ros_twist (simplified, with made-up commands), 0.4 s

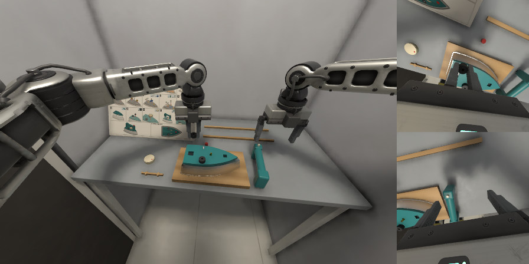R 499 -226 113, 0 0 -100, 3 -100 0, 110. L 497 57 115, 0 0 -100, 11 -99 0, 20. Base. Camera 126 8 415, 79 7 -61, 9 -100 0

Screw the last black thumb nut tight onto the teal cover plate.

right_twist: {linear: {x: 0.000, y: 0.000, z: 0.000}, angular: {x: 0.00, y: 0.00, z: 0.00}}
right_gripper: {position: 0.110}
left_twist: {linear: {x: -0.040, y: -0.077, z: 0.023}, angular: {x: 0.01, y: 0.00, z: 0.98}}
left_gripper: {position: 0.016}
cmd_vel: {linear: {x: 0.000, y: 0.000}, angular: {z: 0.000}}
